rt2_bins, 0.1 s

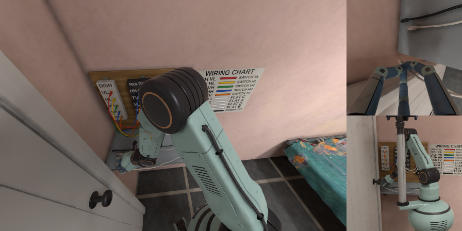R 416 319 918, 42 61 -67, -57 -41 -72, 0, tips 0 -2 143, 9 3 146, -9 3 146. Base. Head -25 43. Camera 47 176 1544, 66 -31 -69, -42 -91 0

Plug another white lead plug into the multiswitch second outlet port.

0 127 122 142 135 134 118 188 128 128 128 128 128 128 128 128 128 128 128 128 128 128
